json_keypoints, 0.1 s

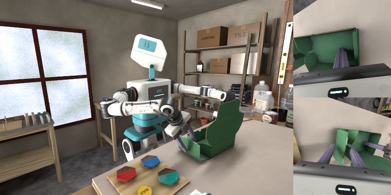R 551 -193 107, 6 52 -85, 10 84 53, 60. L 577 26 52, -4 -34 -94, 11 93 -34, 0. Base. Camera 956 -791 502, -75 62 -22, 64 77 -3
{"right": {"points": [543.7, -256.2, 209.1, 546.8, -227.1, 86.0, 555.1, -159.6, 128.3]}, "left": {"points": [582.5, 66.0, 165.2, 578.5, 35.1, 48.9, 576.2, 16.4, 55.6]}, "base": [0.0, 0.0, 0.000]}

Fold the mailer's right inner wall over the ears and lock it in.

{"right": {"points": [547.2, -238.9, 194.0, 547.5, -230.2, 67.8, 556.6, -156.7, 98.3]}, "left": {"points": [582.9, 64.7, 157.7, 578.2, 34.2, 41.3, 575.9, 15.5, 48.0]}, "base": [-0.2, 0.0, 0.000]}
